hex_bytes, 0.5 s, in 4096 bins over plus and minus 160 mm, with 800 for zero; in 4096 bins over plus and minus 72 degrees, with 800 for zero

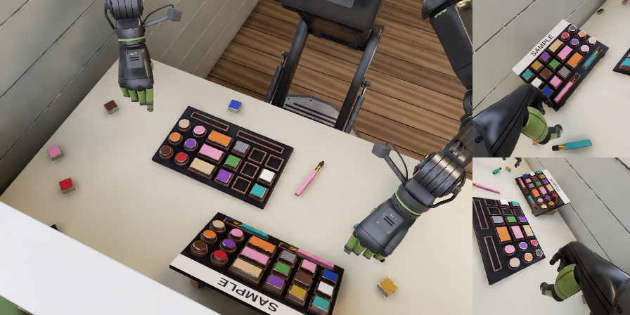R -210 841 684, 0 100 0, 14 0 -99, 26, tips 15 18 124, 15 75 125, 6 44 74, -10 40 66, -22 39 59. L 252 875 336, -7 100 7, 73 0 68, 26, tips 15 -19 124, 15 -75 125, 6 -44 74, -10 -40 66, -22 -39 59. Base. Camera 965, 0 85 52, 100 0 0

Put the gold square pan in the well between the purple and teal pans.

8038037FF800800800B9F80080080080080080080080080080080080080080080038F8189257F37878BFBCA800800800800800800800800800800800800800800800800800800
